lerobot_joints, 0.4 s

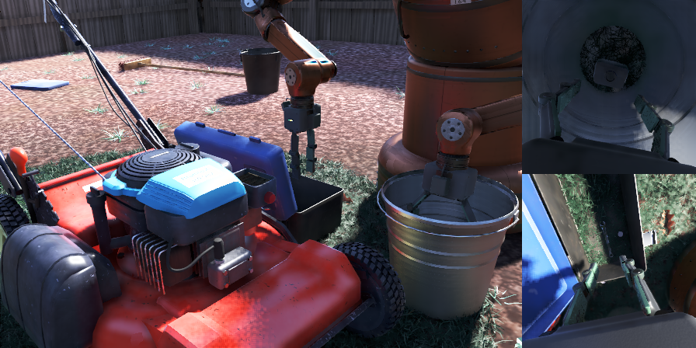R joints 43 63 -72 120 33 -66 -12, 466 -262 202, 0 0 -100, -100 -1 0, 50. L joints 47 47 -77 105 20 -65 83, 517 173 142, 14 0 -99, 0 100 0, 116. Torso joints 14. Camera 1437 575 714, -64 -67 -38, -71 70 -5
{"right_j1.pos": 43.2, "right_j2.pos": 63.2, "right_j3.pos": -72.5, "right_j4.pos": 120.4, "right_j5.pos": 32.7, "right_j6.pos": -66.0, "right_j7.pos": -12.4, "right_grip.pos": 36, "left_j1.pos": 46.8, "left_j2.pos": 46.7, "left_j3.pos": -76.9, "left_j4.pos": 104.9, "left_j5.pos": 20.5, "left_j6.pos": -64.9, "left_j7.pos": 83.5, "left_grip.pos": 84, "t1.pos": 14.3}

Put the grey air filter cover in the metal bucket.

{"right_j1.pos": 43.2, "right_j2.pos": 63.3, "right_j3.pos": -72.5, "right_j4.pos": 120.4, "right_j5.pos": 32.7, "right_j6.pos": -66.0, "right_j7.pos": -12.3, "right_grip.pos": 36, "left_j1.pos": 50.5, "left_j2.pos": 55.0, "left_j3.pos": -73.0, "left_j4.pos": 125.2, "left_j5.pos": 27.2, "left_j6.pos": -78.3, "left_j7.pos": 85.9, "left_grip.pos": 84, "t1.pos": 13.9}
